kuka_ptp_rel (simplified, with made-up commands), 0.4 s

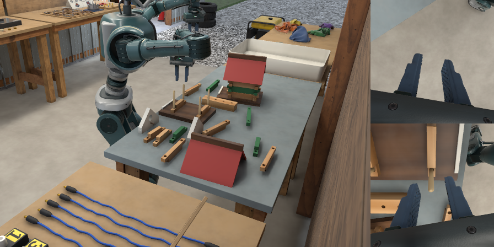R joints 101 27 -95 131 -83 84 29, 283 -58 164, 1 0 -100, -96 28 -1, 35. L joints 119 77 -96 113 -75 109 -35, 363 370 282, 0 2 -100, -95 -30 0, 28. Torso joints 435. Base. Camera 200 -1610 736, 6 88 -47, 100 -5 4

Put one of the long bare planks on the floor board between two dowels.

R: PTP_REL {A1 -2.54, A2 -9.78, A3 0.39, A4 -9.50, A5 -1.83, A6 0.58, A7 -39.81}
L: PTP_REL {A1 0.14, A2 -0.05, A3 0.10, A4 -0.06, A5 0.12, A6 0.18, A7 0.03}
SET_torso({t1 -1.2})
